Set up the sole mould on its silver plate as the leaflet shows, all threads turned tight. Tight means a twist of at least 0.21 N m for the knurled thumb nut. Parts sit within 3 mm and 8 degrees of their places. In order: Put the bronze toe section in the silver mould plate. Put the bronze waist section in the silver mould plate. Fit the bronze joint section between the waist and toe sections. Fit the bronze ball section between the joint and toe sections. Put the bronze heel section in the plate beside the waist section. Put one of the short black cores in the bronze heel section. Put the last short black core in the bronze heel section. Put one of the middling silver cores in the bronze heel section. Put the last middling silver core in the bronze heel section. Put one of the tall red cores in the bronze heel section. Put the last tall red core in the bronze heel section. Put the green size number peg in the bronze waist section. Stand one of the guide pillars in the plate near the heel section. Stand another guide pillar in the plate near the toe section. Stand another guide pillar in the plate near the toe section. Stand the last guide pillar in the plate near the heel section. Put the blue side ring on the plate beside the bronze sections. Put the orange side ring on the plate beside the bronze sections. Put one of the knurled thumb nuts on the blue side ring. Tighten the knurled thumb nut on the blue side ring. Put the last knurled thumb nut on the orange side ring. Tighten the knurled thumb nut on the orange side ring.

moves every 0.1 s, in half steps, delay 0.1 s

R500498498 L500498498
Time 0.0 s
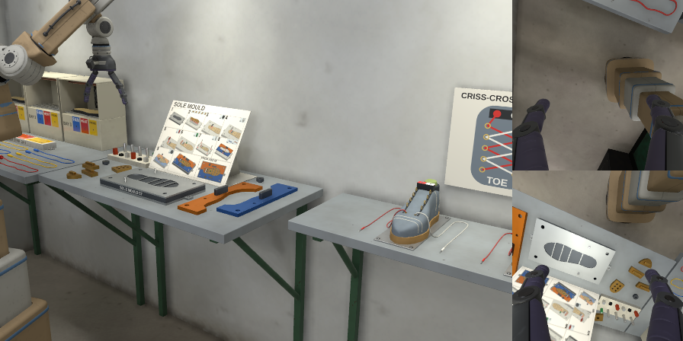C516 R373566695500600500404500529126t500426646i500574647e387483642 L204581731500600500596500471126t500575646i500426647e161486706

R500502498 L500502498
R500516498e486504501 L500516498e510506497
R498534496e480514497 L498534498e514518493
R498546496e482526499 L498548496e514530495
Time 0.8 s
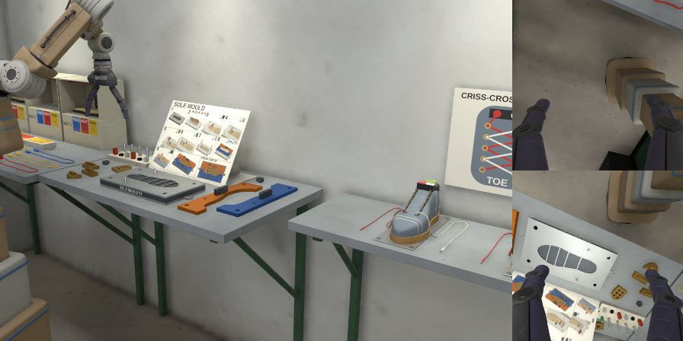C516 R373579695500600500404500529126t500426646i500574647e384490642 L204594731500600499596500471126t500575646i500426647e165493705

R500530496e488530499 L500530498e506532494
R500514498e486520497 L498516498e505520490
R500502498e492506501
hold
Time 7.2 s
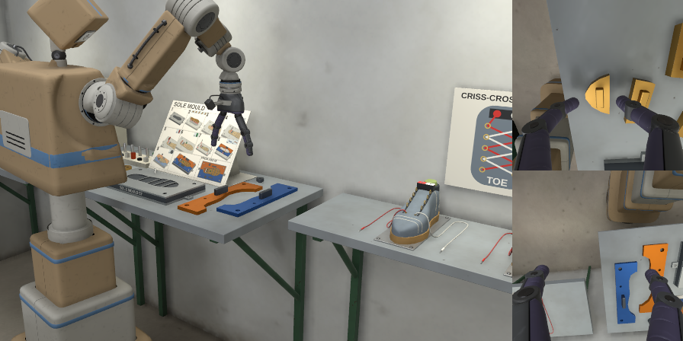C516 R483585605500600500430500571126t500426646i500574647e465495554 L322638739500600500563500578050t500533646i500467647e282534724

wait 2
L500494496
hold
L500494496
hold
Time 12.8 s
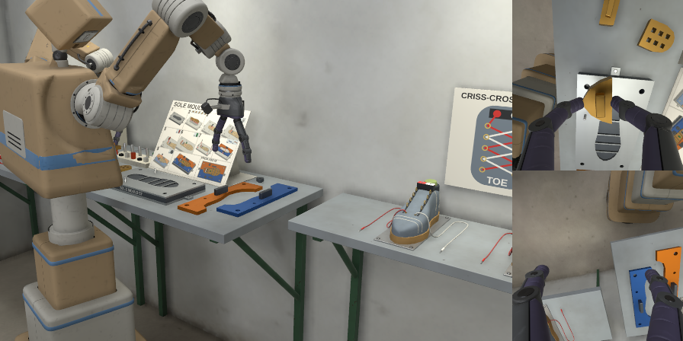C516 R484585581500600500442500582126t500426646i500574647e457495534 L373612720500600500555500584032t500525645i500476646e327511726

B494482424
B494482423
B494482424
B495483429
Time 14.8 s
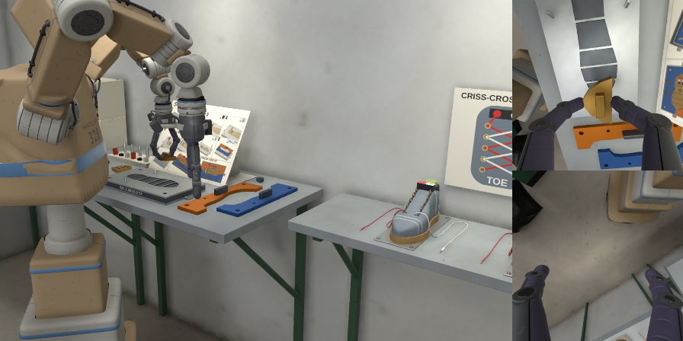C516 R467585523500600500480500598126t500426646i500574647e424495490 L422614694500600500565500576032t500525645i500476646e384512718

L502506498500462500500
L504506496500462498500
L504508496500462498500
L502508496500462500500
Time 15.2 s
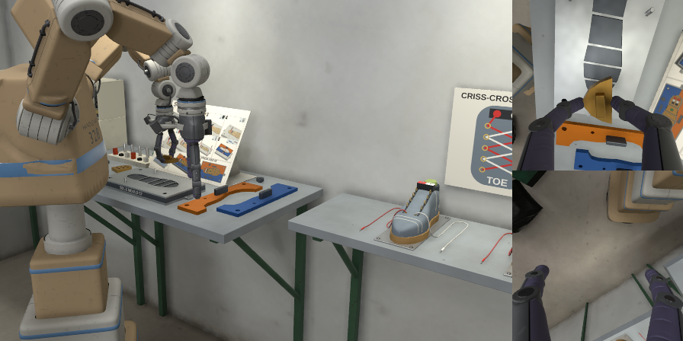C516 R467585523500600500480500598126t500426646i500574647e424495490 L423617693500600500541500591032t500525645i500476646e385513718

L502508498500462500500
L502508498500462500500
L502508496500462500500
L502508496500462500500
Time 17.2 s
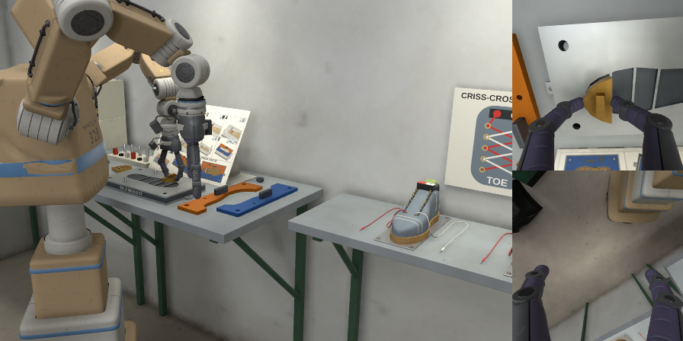C516 R467585523500600500480500598126t500426646i500574647e424495490 L427633691500600500421500562032t500525645i500476646e397524717

hold
hold
L500502500498500502500
L500510502496500502500
L500512502494500504500
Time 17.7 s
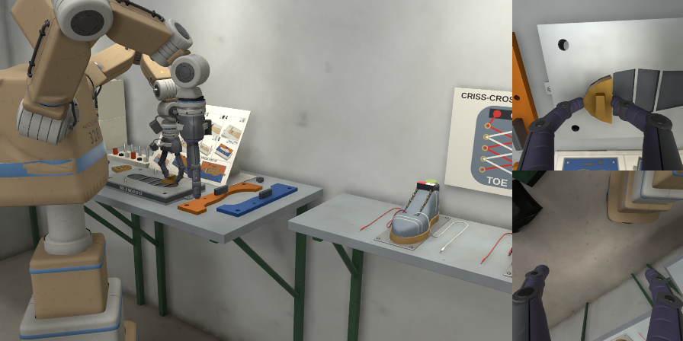C516 R467585523500600500480500598126t500426646i500574647e424495490 L427634691499600499421500562032t500525645i500476646e398524717

L498508502494498504500
L498504500
L498502500
hold
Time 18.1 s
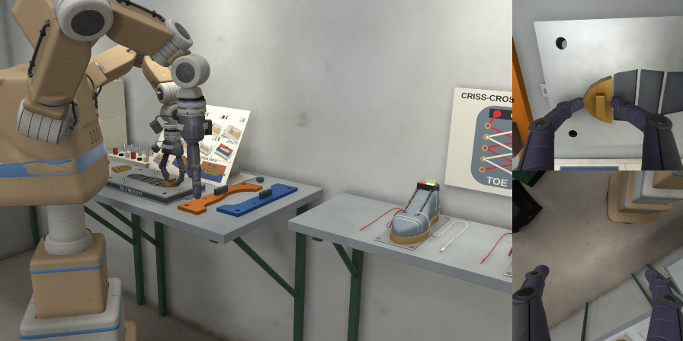C516 R467585523500600500480500598126t500426646i500574647e424495490 L427637691497600496421500561032t500525645i500476646e399527718

L498498500502500498500
L500498500504500496500
L498498498506500496500
hold
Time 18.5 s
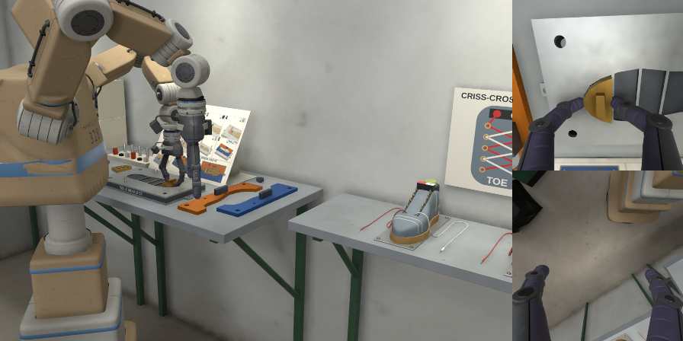C516 R467585523500600500480500598126t500426646i500574647e424495490 L428637692499600498421500561032t500525645i500476646e399527718

L498498498504500498500
hold
hold
L498498498t500484494i500524491
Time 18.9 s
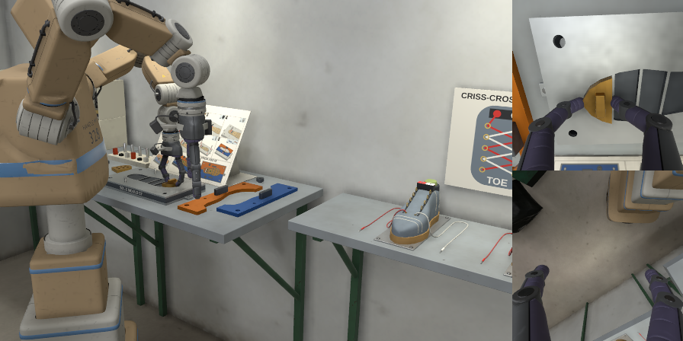C516 R467585523500600500480500598126t500426646i500574647e424495490 L428638691500600499421500561032t500525645i500476646e400527717

Lt500494499i500509498
Lt500501500i500499500
Lt500503500i500497500
Lt500504499i500494500
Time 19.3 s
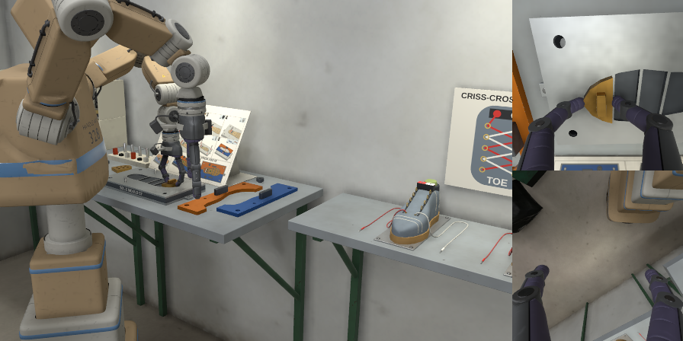C516 R467585523500600500480500598126t500426646i500574647e424495490 L428638691500600499421500561035t500527646i500475646e400527717

Lt500513500i500485500
Li500484500
Lt500508500i500485500
Li500489500
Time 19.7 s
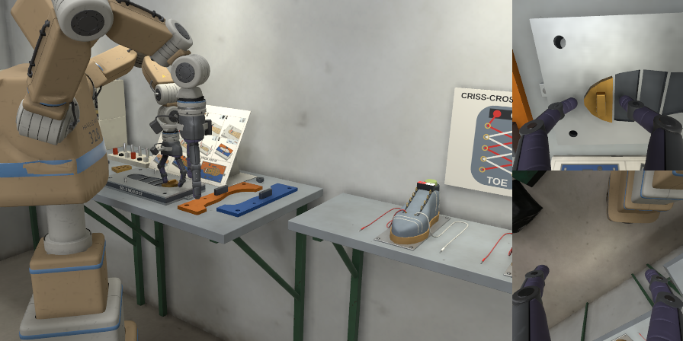C516 R467585523500600500480500598126t500426646i500574647e424495490 L428638691500600499421500561062t500539646i500460646e400527717

Lt500499500
Li500497500
Li500500501
L496496500i500502500
L496484500500502500500i500503500
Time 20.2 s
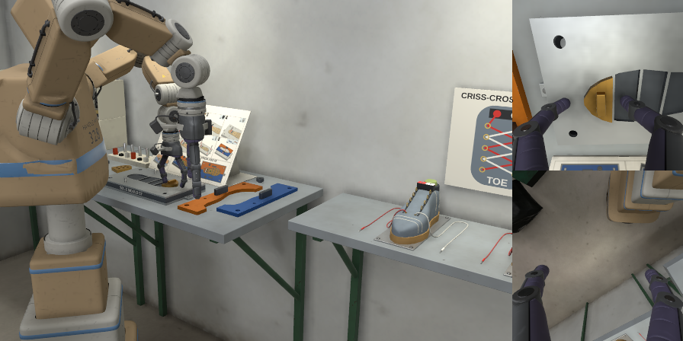C516 R467585523500600500480500598126t500426646i500574647e424495490 L428638691500600499421500561067t500539646i500455646e400527717

L494470502500504500500i500505500e484488505
L488452507500514500500i500505500
L479442511500524500500
L475438518500530500500
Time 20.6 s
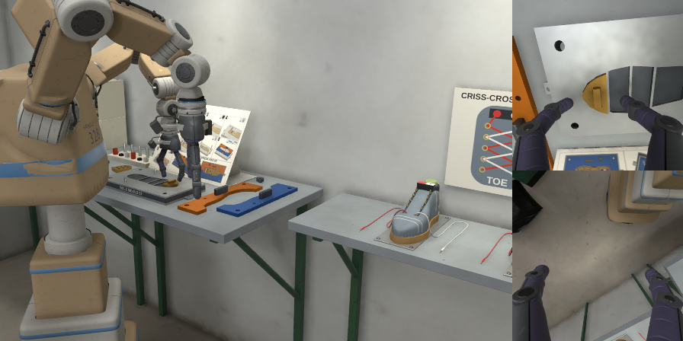C516 R467585523500600500480500598126t500426646i500574647e424495490 L426631692500600499425500567062t500538646i500460646e396524718

L473444520500532500500
L473446518500532500500i500501500
L473448518502532502500
L477454516502530502500
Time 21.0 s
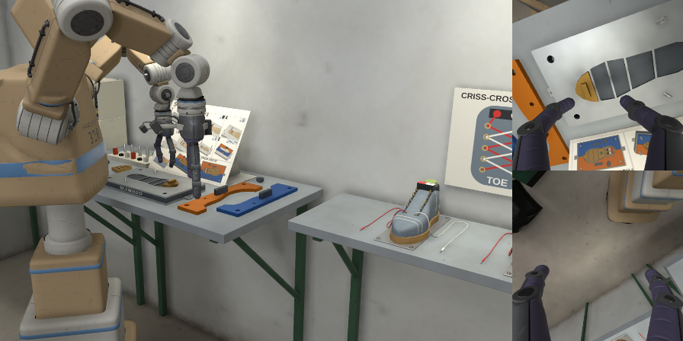C516 R467585523500600500480500598126t500426646i500574647e424495490 L421619696501600499442501582061t500538646i500461646e384518721

L481466511500522502500
L488480507500512500500
L494490502
hold
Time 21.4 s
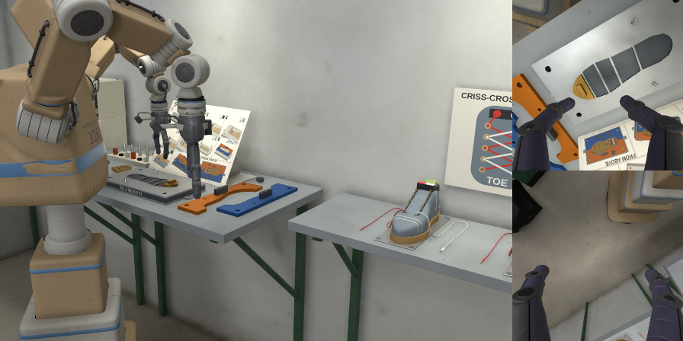C516 R467585523500600500480500598126t500426646i500574647e424495490 L418613699501600499454501589061t500538646i500461646e376516722

hold
hold
L498498500
L496496504
L495494510500496500500
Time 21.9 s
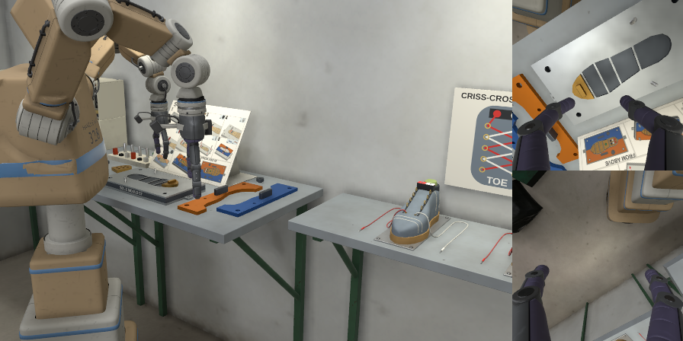C516 R467585523500600500480500598126t500426646i500574647e424495490 L418613699500600499454501589061t500538646i500461646e376515722

L493492516500494498500
L489492521500492496500e476502506
L488492525500490496500e470500506
L486492529500488496500e466502506
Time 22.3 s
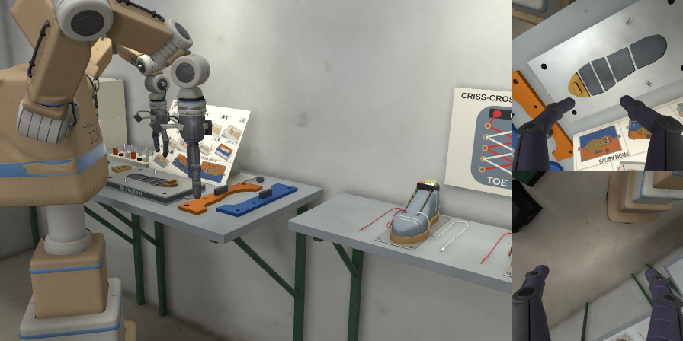C516 R467585523500600500480500598126t500426646i500574647e424495490 L417612702501600499451501587061t500538646i500461646e372516723

L484492529500486494500e460506509
L480494527498486494500e456510509
L478498526494486494500e455516509
L479502521492486495500e453522511
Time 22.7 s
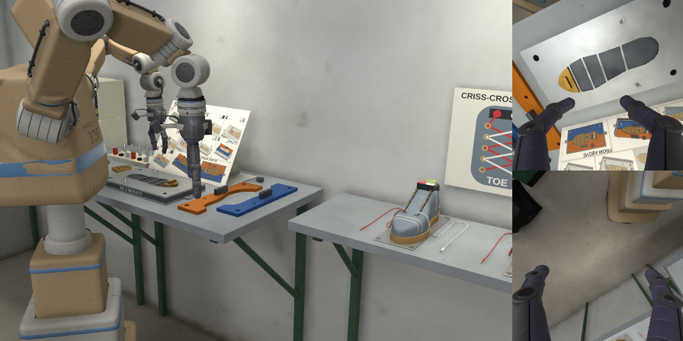C516 R467585523500600500480500598126t500426646i500574647e424495490 L414611708506600498443505582061t500538646i500461646e363518725

L481504513491488493500e457528511
L480510507489490493500
L484514499485492493500
L489518489484494495500e471548512
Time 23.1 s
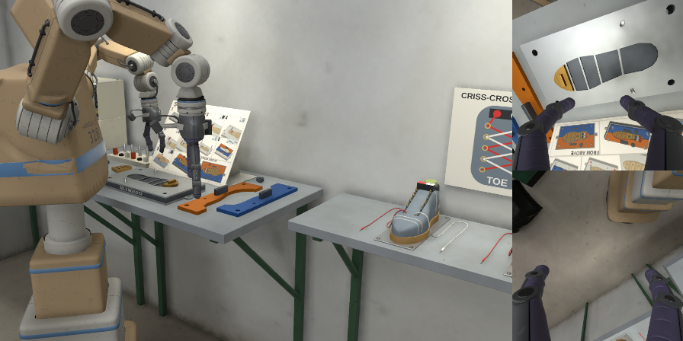C516 R467585523500600500480500598126t500426646i500574647e424495490 L410613711511599491436514576061t500538646i500461646e352524728

L495522478482498495500e473558516
L500524470482502493500e485566513
L505522462482506493500e493564513
L513522453482510493500e505564512
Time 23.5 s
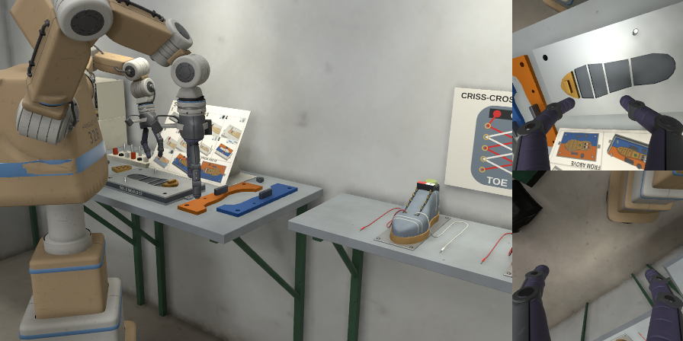C516 R467585523500600500480500598126t500426646i500574647e424495490 L409618708516596479436527572061t500538646i500461646e346535730

L518520447482514493500e517562511
L522518442484520493500e529556510
L526512440487524493500
L524508444492526495500
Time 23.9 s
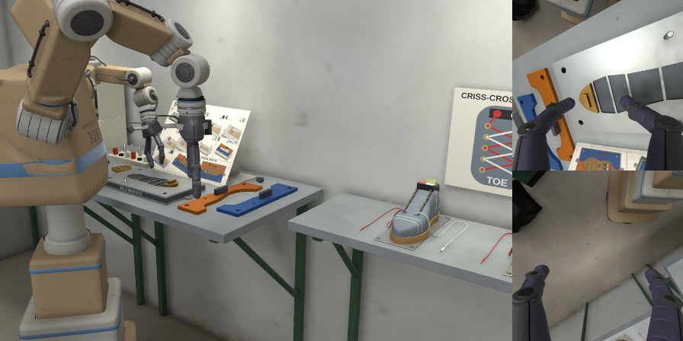C516 R467585523500600500480500598126t500426646i500574647e424495490 L413622697518592464445539574061t500538646i500461646e349547732

L525502448496528496500e554536504
L523500454498530496500e558522502
L522496462504530496500e560504500
Re504502502 L518494471508532495500e560482498
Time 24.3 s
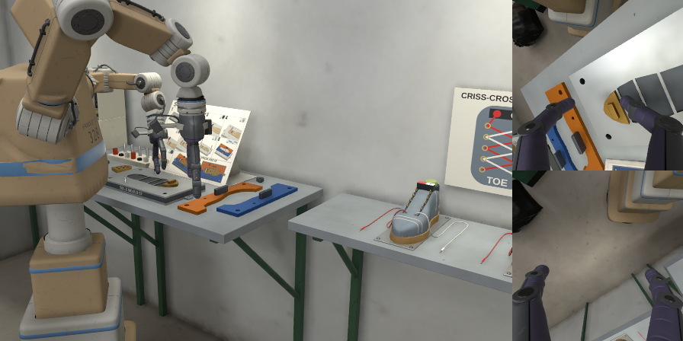C516 R467585523500600500480500598126t500426646i500574647e424495490 L419624685512590457464544582061t500538646i500461646e363554733

L517490483512530497500e558470496
L514488495514528499500e556470494
L510486503518526499500e549462491
L511484511520524499500e545458491
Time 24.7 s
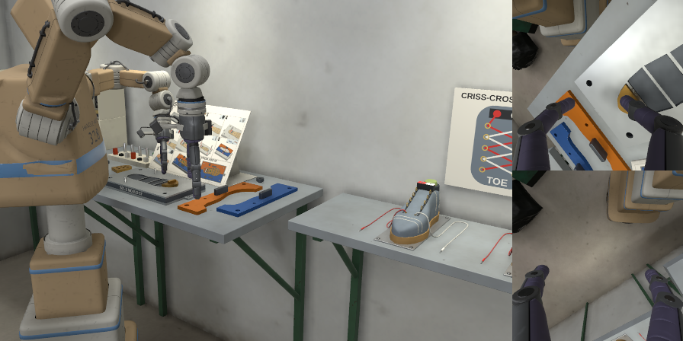C516 R467585523500600500480500598126t500426646i500574647e424495490 L423623683504593463484537591061t500538646i500461646e374548732

L509482521522520499500e539456487
L508480528522516499500e531452486
L506478534522514499500e525450484
L504478536522512501500e521452485
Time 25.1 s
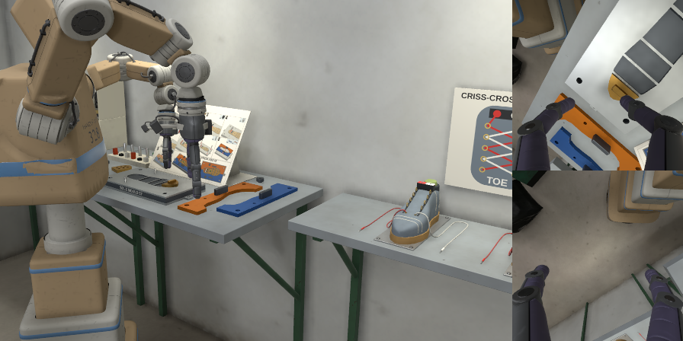C516 R467585523500600500480500598126t500426646i500574647e424495490 L425620688501597477497523597061t500538646i500461646e379538730

L505476538522510501500e517454485
L502476536520506501500e513458485
L500476534518504501500e509462487
L500480528514504499500e505468488
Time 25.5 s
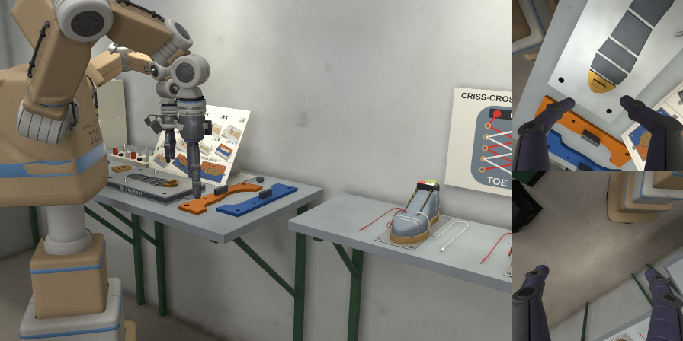C516 R467585523500600500480500598126t500426646i500574647e424495490 L426615696500600491503509600061t500538646i500461646e381530727

L500482524512504499500e503474490
L497486518510502499500e503480492
L497488512e505486492
L498494504504500500500
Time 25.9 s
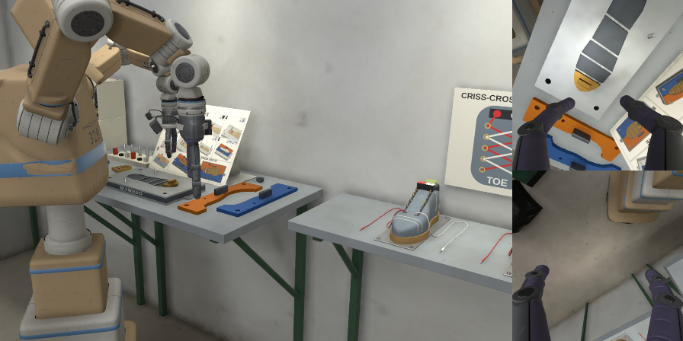C516 R467585523500600500480500598126t500426646i500574647e424496490 L426613701500600498505502600061t500538646i500461646e381526726

L498496500
hold
hold
hold
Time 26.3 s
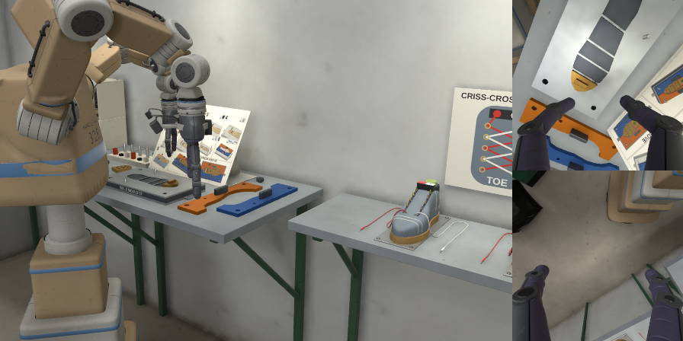C516 R467585523500600500480500598126t500426646i500574647e424496490 L426612702500600500506500600061t500538646i500461646e381525725

B500502500
B499511500
B497523500
L496500506 B495536500
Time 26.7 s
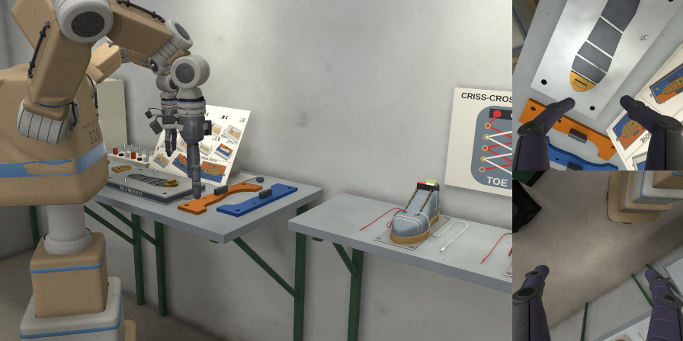C516 R466585526500600500480500598126t500426646i500574647e422496494 L425612705500600500506500600061t500538646i500461646e380525730

B494546501
B494553501
B493558501
B493559501
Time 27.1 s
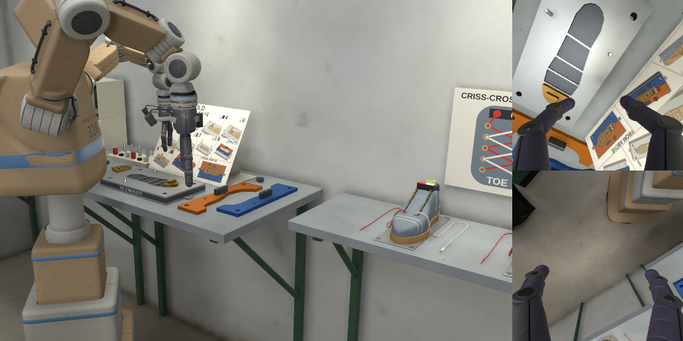C516 R459585548500600500479500598126t500426646i500574647e416495515 L417612727500600500505500600061t500538646i500461646e372525750

B493555501
B493551501
B495540501
B497528501
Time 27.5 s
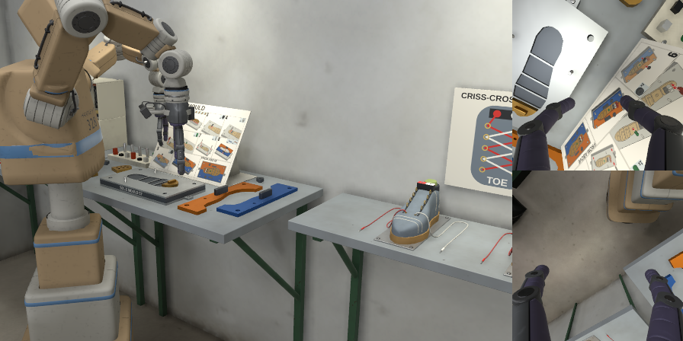C516 R452585567500600499479501598126t500426646i500574647e410496531 L411612745500600500505500600061t500538646i500461646e367525766

B498516500
hold
hold
hold
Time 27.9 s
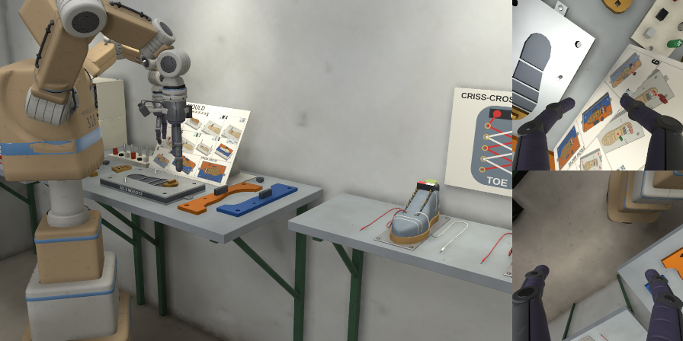C516 R451585571500600500479500598126t500426646i500574647e408496538 L409612750500600500505500600061t500538646i500461646e365525773

hold
hold
hold
hold
